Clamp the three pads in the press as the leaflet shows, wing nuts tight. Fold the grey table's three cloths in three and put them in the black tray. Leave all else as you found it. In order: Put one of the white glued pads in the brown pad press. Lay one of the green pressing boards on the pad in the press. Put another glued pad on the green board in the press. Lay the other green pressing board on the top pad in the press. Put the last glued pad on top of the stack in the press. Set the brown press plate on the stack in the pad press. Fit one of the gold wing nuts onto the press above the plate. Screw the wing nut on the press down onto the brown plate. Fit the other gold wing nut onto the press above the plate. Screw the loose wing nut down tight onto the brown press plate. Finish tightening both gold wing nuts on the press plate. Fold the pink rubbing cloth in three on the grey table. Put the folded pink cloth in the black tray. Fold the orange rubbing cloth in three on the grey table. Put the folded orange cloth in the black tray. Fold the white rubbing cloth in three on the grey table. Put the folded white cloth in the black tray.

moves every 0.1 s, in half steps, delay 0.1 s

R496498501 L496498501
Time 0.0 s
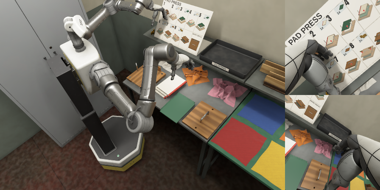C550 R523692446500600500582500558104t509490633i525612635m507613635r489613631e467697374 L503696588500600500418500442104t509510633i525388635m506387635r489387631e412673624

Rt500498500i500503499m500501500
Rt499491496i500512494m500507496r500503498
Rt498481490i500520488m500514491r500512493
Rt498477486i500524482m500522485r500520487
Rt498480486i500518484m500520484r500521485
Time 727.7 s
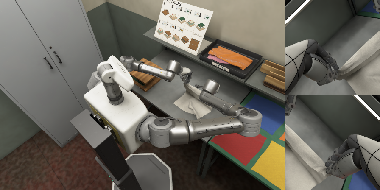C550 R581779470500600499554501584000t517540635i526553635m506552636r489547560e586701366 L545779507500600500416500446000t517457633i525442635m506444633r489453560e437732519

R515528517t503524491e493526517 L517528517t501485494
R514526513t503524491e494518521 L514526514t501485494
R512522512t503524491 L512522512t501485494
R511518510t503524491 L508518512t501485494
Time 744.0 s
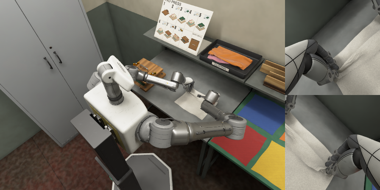C550 R587809476500600500554500584000t517540635i526553635m506552636r489547560e580722373 L551809513500600500415500447000t517457633i525442635m506444633r489453560e441745509

R509464508t503524491e507476509 L509466510t501485494
R510462512502500498500t503524491e506474511 L510464512502500498500t501485494
R516462515502500498500t503524491e504478513 L514462514503500496500t501485494
R517462517505500497500t503524491e502484511 L517462517503500494500t501485494
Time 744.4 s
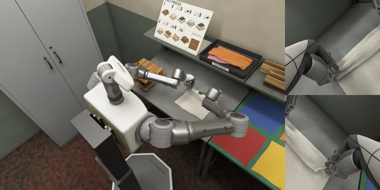C550 R590802478501600502554498584000t517540635i526553635m506552636r489547560e581717373 L553802516502600501415502447000t517457633i525442635m506444633r489453560e442741511

R519466517505500497500t503524491e502486512 L517466519503500494500t501485494
R519472517505500497500t503524491e500492514 L517472519505500495500t501485494
R519478519505500497500t503524491e497496516 L519478521505500495500t501485494
R517484519505500497500t503524491e495500515 L519484519503500494500t501485494
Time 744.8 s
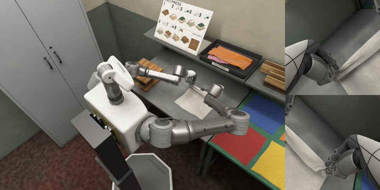C550 R594796483503600505554494584000t517540635i526553635m506552636r489547560e581715375 L558796520505600503415506447000t517457633i525442635m506444633r489453560e444739512

R517490517505500497500t503524491e495502517 L515490517t501485494
R516492515505500497500t503524491 L513492516503500496500t501485494
R514494513t503524491 L514494514503500496500t501485494
R510496512502500498500t503524491 L512496512503500496500t501485494
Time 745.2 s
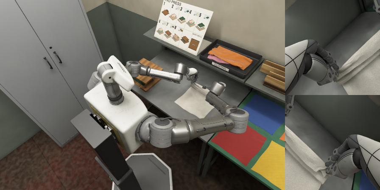C550 R598795486505600508554491584000t517540635i526553635m506552636r489547560e581715377 L561795524508600505416509447000t517457633i525442635m506444633r489453560e447738511

R509496510t503524491 L509496508t501485494
R501498504502500498500t503524491 Lt501485494
Rt503524491 Lt501485494
R498498498t503524491 Lt501485494
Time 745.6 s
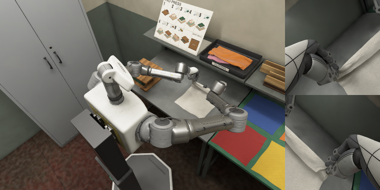C550 R599795488506599509553490584000t517540635i526553635m506552636r489547560e580716378 L563795525509599505416510447000t517457633i525442635m506444633r489453560e448738511

Rt503524491 Lt501485494
R498498498t503524491 Lt501485494
Rt503524491 Lt501485494
R493498495t503524491 L493500495t501485494
R488500488498500500500t503524491 L488500490t501485494
R483504483498500502500t503524491 L482502485498500502500t501485494
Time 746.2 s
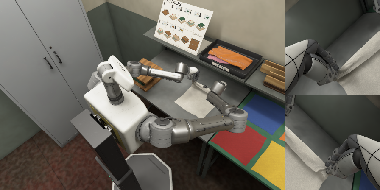C550 R599795487506599509554490584000t517540635i526553635m506552636r489547560e581716377 L562795524509599505416510447000t517457633i525442635m506444633r489453560e447738511

R479506480498500502500t503524491 L479504482497500504500t501485494
R477508480495500503500t503524491 L477508478497500504500t501485494
R477510480495500503500t503524491 L477512478497500504500t501485494e494502501
R477514478495500503500t503524491 L477514478497500506500t501485494
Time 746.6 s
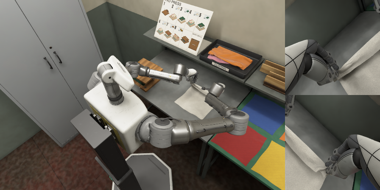C550 R595796483504600506554492584000t517540635i526553635m506552636r489547560e581716374 L558797520507600504416508447000t517457633i525442635m506444633r489453560e444740512

R477516478495500503500t503524491 L477516480497500506500t501485494
R477518478493500503500t503524491 L477520478497500506500t501485494
R477520480t503524491 L477520480497500506500t501485494
R477520480496500501500t503524491e498506500 L477518478497500506500t501485494
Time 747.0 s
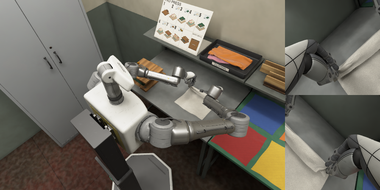C550 R590800479502600503554497584000t517540635i526553635m506552636r489547560e581718372 L554801516503600502415504447000t517457633i525442635m506444633r489453560e442741511

R475518478495500503500t503524491 L475518478497500504500t501485494
R475516478t503524491 L477518478497500504500t501485494
R479518480498500502500t503524491 L479518482t501485494
R486518487t503524491 L486518487t501485494
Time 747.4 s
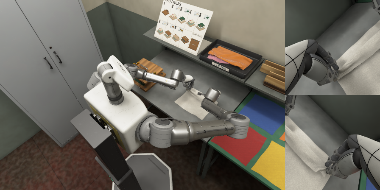C550 R586804475500600501554499584000t517540635i526553635m506552636r489547560e581720370 L550805512500600500415500447000t517457633i525442635m506444633r489453560e439744511

R495518495t503524491 L493518495t501485494
R500518502t503524491 L500518502t501485494
R503518505t503524491 L503518505t501485494
R505516505t503524491 L505516507t501485494
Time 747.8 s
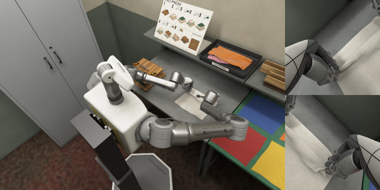C550 R585809474500600500554500584000t517540635i526553635m506552636r489547560e580723371 L549809511500600500415500447000t517457633i525442635m506444633r489453560e439746509

R507512505t503524491 L505512507t501485494
R506508503t503524491 L503508505t501485494
Rt503524491 Lt501485494
Rt503524491 Lt501485494
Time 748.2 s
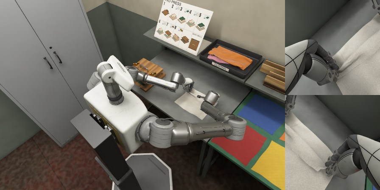C550 R587811475500600500554500584000t517540635i526553635m506552636r489547560e579724372 L550812512500600500415500447000t517457633i525442635m506444633r489453560e440746508

R498498500t503524491 Lt501485494
Rt503524491 L498498500t501485494
Rt502518493i498495498m500494496r500499501 Lt500489496i499505498m501503499r500501501
Rt500503497i501511502m501509499r500498505 Lt499503500i500494500m501492501r500502505
Rt498488499i500520501m501518500r500497508 Lt497515501i500485500m501482501r500503508
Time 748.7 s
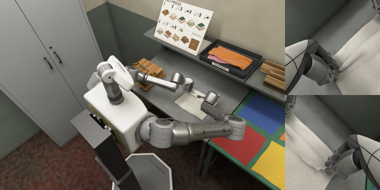C550 R587811475500600500554500584000t517541634i526555636m506554636r489546562e579724372 L550812512500600500415500447000t517457633i525440635m507442634r489455562e440746508

Rt497483500i500517500m500521500r500499506 Lt497519501i500484500m500481501r500501506
Rt497483501i499516499m500518500r500499506 Li501487501m500487501r500501506
Rt499493500i499508499m500509500
Lt500502500i500498500
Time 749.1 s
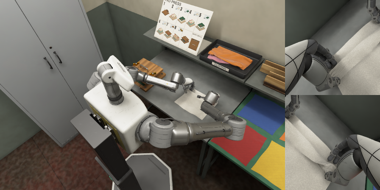C550 R587811475500600500554500584035t514525634i526576636m507577635r489543570e579724372 L550812512500600500415500447035t514475634i526424636m507423635r489457570e440746508

Ri500501500
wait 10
R498494500 L498494500
R498488500 L498488500
R498480498 L498482500
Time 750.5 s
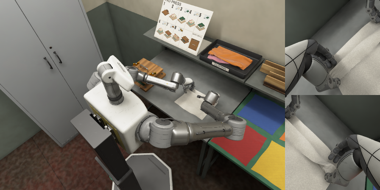C550 R587810475500600500554500584036t514525634i526577635m507577636r489543571e579723372 L550811512500600500415500447036t514476634i525424635m507423635r489457571e440746508

R496476497 L498478498e507486509
R498472500e507478507 L500472500
R502470502 L502468502
R503468505 L503468505
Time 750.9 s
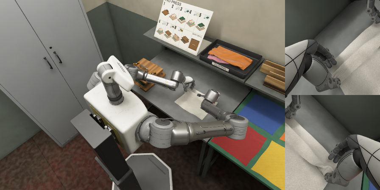C550 R587805475500600500554499584036t514525634i526577635m507577636r489543571e581719372 L550806513500600500415500447036t514476634i525424635m507423635r489457571e440743511

R505470505 L505468507
R507470509498502500500 L507470507500498500500
R506472511498506502500 L509474508500494500500
R506478513498510502500 L511480506498490502500
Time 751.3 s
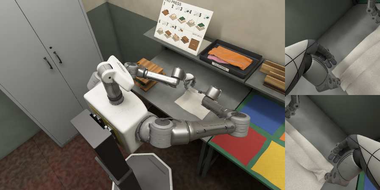C550 R588800477500600499556501583036t514525634i526577635m507577636r489543571e582715373 L552800514500600500416500445036t514476634i525424635m507423635r489457571e442741512

R508482513498514502500 L513482508498488502500
R508484513498514502500 L513482508500488502500
R508486512498514502500 L513484508500488502500
R505490507498512502500 L508490503500490500500
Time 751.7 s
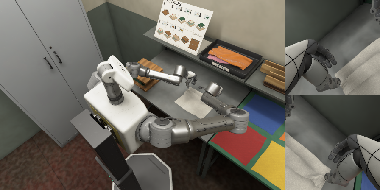C550 R590797480498600498563503577036t514525634i526577635m507577636r489543571e581714377 L555797516499600498421498438036t514476634i525424635m507423635r489457571e446739511

R499494504
hold
hold
R502504502i500499500m500499500 L502506502
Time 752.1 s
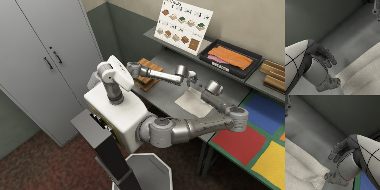C550 R591796481497600497566504575036t514525634i526577635m507577636r489543571e581714378 L556797516499600498423498437036t514476634i525424635m507423635r489457571e447739510

R505514505t501504500i500496500m500495500 L507514505t501496500i500503500m500504500
R507522507t501505500i500495500m500494500 L509522506i500504500m500505500
R507526507i500495500e490514521 L511524506t501496500i500504500
R505528507i500498500 L510528504t500497500i500503500m500503500
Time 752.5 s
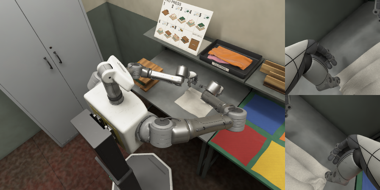C550 R592801482497600497565504576027t515529634i526572636m507572636r489543571e579716380 L558801518499600498423498437028t515472634i525427635m507428635r489457571e449741508

R505530505t501508498i499496499m500496498r500500499 L506530503t500497500i500501500
R502530502t500501500i500499500m500499500r500500501 L502530502t500501500e514506486
R500528500t500504499i500497499m500497499r500500499 L500528500t500501500
R500524500t499497501i501501500m500502501r500500501 L500524500t500494499i500503499m500504499r500500499
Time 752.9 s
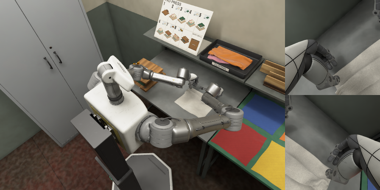C550 R593807483497600497565504576021t516533633i525569635m507569635r489543571e577720382 L559807518499600498423498437026t515471634i525428635m507429635r489457571e451742506

R500522500i500501500 L498524500t500500501i500501500m500500501r500500501
R498520500 L498520500t500498500m500501500r500500501
R496518497 L498518500t500502501m500498501r500500501
R498514498 L498512500m500499500
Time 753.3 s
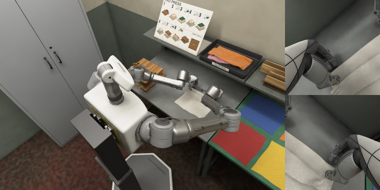C550 R593812483497600497565504576023t515531634i525570635m507571635r489543572e576723383 L559812518499600498423498437023t515469634i525429635m507431635r489457572e451744504

R498510500 L498510500
R498504500
hold
hold
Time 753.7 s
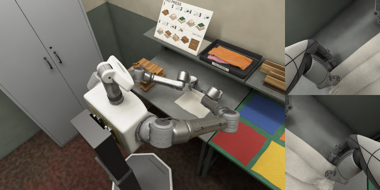C550 R593813483498600498565503576024t515531634i525570635m507571635r489543572e575725383 L559813519499600498423498437024t515469634i525429635m507430636r489457572e452745503

hold
Rt500501500m500498500 Lt500498500m500502500
Rt501505500i500496500m500495500 Lt501495500i500504500m500505500
hold
R498500500i500496500 Li500504500
Rt500503499i500499500m500498499 L498504500t500496499i500501500m500502499r500500499
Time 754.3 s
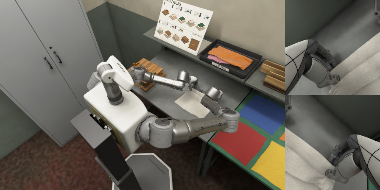C550 R593813483498600497565504576016t516534634i525567635m507566635r489543572e575725383 L559813518499600498423498437017t516466635i525433635m507434636r489457572e452745503

Rt501511497i499496499m500494498r500500497 Lt501490497i500504499m500505498r500500498
Rt502518494i499492497m500491496 Lt502483495i499506498m500508497r500500497
Rt501517494r500500497 Lt501485495i499506498r500500497
Rt500509497r500500497 Lt500492498r500500497
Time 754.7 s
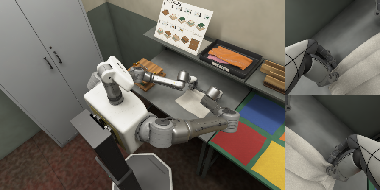C550 R593814483497600497565504576000t518545631i525562634m507560633r490543569e575725383 L559814519499600498423498437001t518455632i525437634m507440633r489457569e452745503

Rt500505498i500498499m499497499r500500497 Lt499497500i500502500m500502500r500500497
Rt499504499i500498500m499498500r500500497 Lt499500500i500501500m500501500r500500497
Rt499501500i500499500m500499500r500500497 Lt499501500i500500501r500499497
Rt499499501i500500501m500500501r500501497 Lt499502501m500501500r500499497
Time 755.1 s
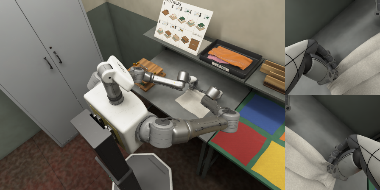C550 R593814483498600498565503576000t518545631i525562634m506560633r490543566e575725383 L559814519499600499423498437000t518455632i525438634m507439634r489457566e452745503

Rt499498501r500501497 Lt499503501
Rt499497501i500501501r500501499 Lt499503501i501498500m500499500r500499501
Rt499497501r500501501 Lt499503501r500500502
Rt499497501m500501500r500500502 Lm500500501r500500503
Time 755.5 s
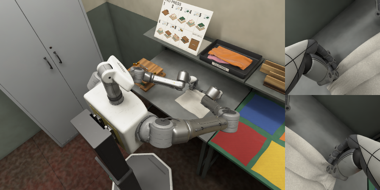C550 R593814483498600498565503576003t517543633i525562635m506561634r489545563e575725383 L559814519499600499423498437003t517457633i525437634m507439634r489455565e452745503

Rt499497501r500500503 Lt499503501i500499501m500500501r500501503
Rm500501501r500499503 Lr500501503
Rr500499503 Lt499503501
Rt499498501r500499503 Lr500500502
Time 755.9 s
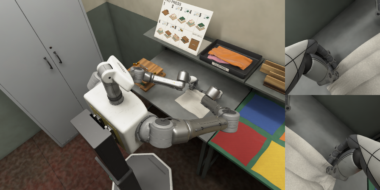C550 R593814483498600498565503576005t517541633i525563635m506562635r490544567e575725383 L559813518499600499423498437005t517458633i525437635m507439635r489456568e452745503

hold
Rt500502500i500499500m500498499r500500502 Lt500499500i500501500m500501500
Rt501509497i499496499m500495498r500501499 Lt500492498i499504499m499504498r500500499
Rt501515494i499492497m500492496r500500497 Lt501486495i499508497m499508496r500500497
Rt501516493i499492497m500492496r500500497 Lt501484494i499509497m499508496
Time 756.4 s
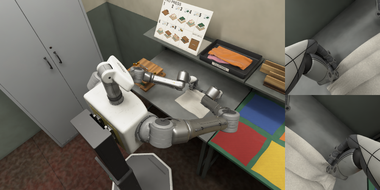C550 R593814483498600497565504576000t518545632i525560634m506559634r490544567e575725383 L559814519499600499423498437000t518455633i525439635m506441634r489456568e452745503

Rt501514495r500500497 Lt501485494r500500497
Rt501513495r500500497 Lt501486495r500499497
Rt501513495 Lt501486495m500508497
Rt501513495r500501497 Lt501486494r500499497
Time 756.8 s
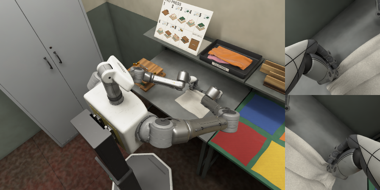C550 R593814483498600498565503576000t518546632i525560634m507558634r490544564e575725383 L559814518499600499423498437000t518455633i526440635m506441634r489455564e452745503

Rt501513495 Lt501485494r500499497
Rt501513495 Lt501486494i498507497
Rt501513495r499501499 Lt501486494r500499498
Rt501513495 Lt501486494r500499499
Rt501513494m499493497r500501499 Lt501486494
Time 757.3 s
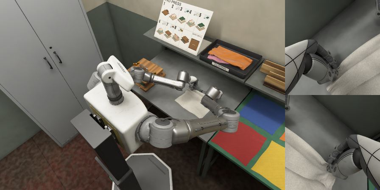C550 R593814483498600498565503576000t518546632i525560634m507558634r489546561e575725383 L559814518499600499423498437000t518454632i525440634m506442634r489454560e452745503

Rt501513494r500501499 Lt501486495m500507497
Rt501513495 Lt501486495
R498496498t501514495 L496498499t501486494
R498490498t501514495 L496492499t501486494i499508497m499508496
R498482500t501514495i498493498 L496484497t501486494
R496474497t501514495 L496474497t501486494
